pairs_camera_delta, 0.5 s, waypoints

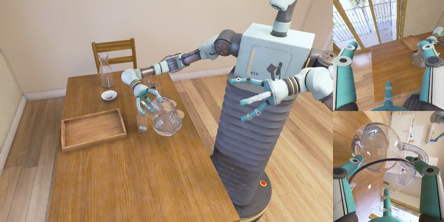R -71 -23 1251, 59 74 -32, -17 -28 -95, 110, tips 0 -69 146, 48 20 148, -62 29 148. L 258 -36 811, -94 28 21, -16 -88 45, 142, tips 0 82 147, 71 -41 147, -71 -41 147. Camera 1012, 0 -77 -64

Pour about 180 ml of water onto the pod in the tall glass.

R: position x=-11 y=-12 z=+0 rotation rx=-5.9 ry=+5.9 rz=-7.4 grip=-15 thumb thumb_x=+0 thumb_y=+29 thumb_z=+1 index index_x=-32 index_y=-12 index_z=-9 middle middle_x=+33 middle_y=-13 middle_z=+1 | L: position x=+1 y=+0 z=+0 rotation rx=+0.0 ry=-0.1 rz=+0.1
